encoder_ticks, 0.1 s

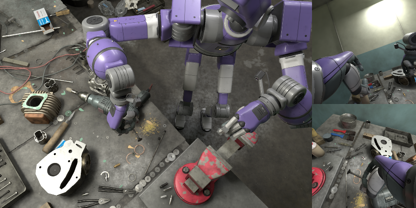R joints 116 83 -63 116 85 -92 92, 465 -341 180, 1 50 -87, 57 -71 -41, 0, tips 18 38 106, 19 52 108, 7 44 63, -10 43 56. L joints 93 17 -31 122 -131 71 -145, 506 -77 327, 30 -65 -70, -60 44 -66, 16, tips 17 -24 107, 17 -67 108, 6 -43 74, -10 -40 66. Torso joints 324. Camera 776 -248 1030, -44 -2 -90, -7 100 1
3369,2992,1331,3364,3019,1004,3100,0,18,38,106,19,52,108,7,44,63,-10,43,56,3102,2238,1700,3439,555,2852,395,16,17,-24,107,17,-67,108,6,-43,74,-10,-40,66,324

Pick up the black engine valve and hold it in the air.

3374,2980,1358,3320,3118,1043,3074,0,19,47,101,21,43,102,6,45,63,-10,43,56,3173,2206,1638,3413,535,2863,351,13,18,-27,105,18,-63,106,6,-43,73,-10,-40,65,323
